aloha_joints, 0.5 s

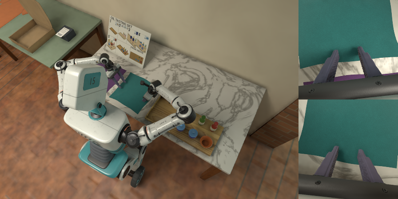R joints 120 43 -123 116 -65 50 -25, 411 -95 26, 3 38 -93, 100 -10 0, 50. L joints 91 51 -89 106 -74 76 -42, 437 140 26, -4 -37 -93, -99 10 0, 50. Torso joints 225. Base. Camera -157 -509 1246, 40 28 -87, 47 -88 -6
[1.594, 0.892, -1.545, 1.854, -1.289, 1.325, -0.739, 0.39, 2.096, 0.752, -2.147, 2.031, -1.135, 0.877, -0.433, 0.39, 0.225, 0.000, 0.000, 0.000]

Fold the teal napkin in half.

[1.598, 0.892, -1.590, 1.856, -1.296, 1.282, -0.750, 0.19, 2.071, 0.745, -2.159, 2.027, -1.158, 0.855, -0.429, 0.23, 0.224, 0.000, 0.000, 0.000]
